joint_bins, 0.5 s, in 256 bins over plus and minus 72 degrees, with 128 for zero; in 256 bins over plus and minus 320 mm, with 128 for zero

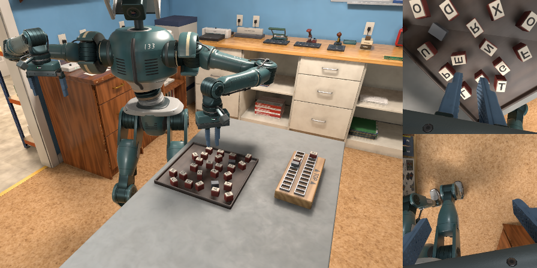R joints 110 85 -84 137 -69 106 -124, 271 -310 1076, 0 0 -100, 0 -100 0, 110. L joints 65 73 -66 118 -97 94 61, 381 331 945, 0 1 -100, 30 -95 -1, 21. Torso joints 400. Base. Camera 1263 375 1488, -86 -8 -50, -9 100 -1

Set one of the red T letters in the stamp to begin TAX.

128 128 128 128 128 128 128 255 126 114 122 134 120 127 162 48 128 128 128 128
